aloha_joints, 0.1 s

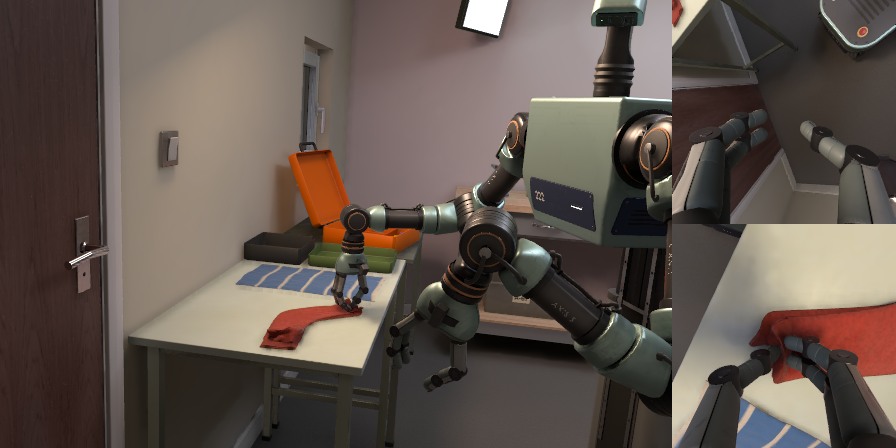R joints -1 47 90 47 -89 -19, 414 -492 19, 0 0 -100, 95 32 0, 3, tips 0 -12 146, 12 8 145, -12 8 146. L joints 6 26 125 47 -106 -21, 446 233 166, 24 -33 -91, -65 65 -40, 36, tips 0 27 145, 12 -26 146, -12 -26 147. Torso joints 727. Base. Camera 706 1040 538, -15 -97 -19, -99 15 5
[0.100, 0.451, 2.183, 0.816, -1.852, -0.368, 0.29, 0.000, 0.027, 0.145, 0.012, -0.026, 0.146, -0.012, -0.026, 0.147, -0.010, 0.813, 1.571, 0.814, -1.558, -0.329, 0.03, 0.000, -0.012, 0.146, 0.012, 0.008, 0.145, -0.012, 0.008, 0.146, 0.727, 0.000, 0.000, 0.000]

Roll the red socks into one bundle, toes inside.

[0.105, 0.444, 2.179, 0.811, -1.858, -0.372, 0.29, 0.000, 0.027, 0.146, 0.012, -0.026, 0.146, -0.012, -0.026, 0.147, 0.010, 0.788, 1.548, 0.793, -1.569, -0.344, 0.00, 0.000, -0.011, 0.145, 0.012, 0.006, 0.146, -0.012, 0.005, 0.146, 0.727, 0.000, 0.000, 0.000]
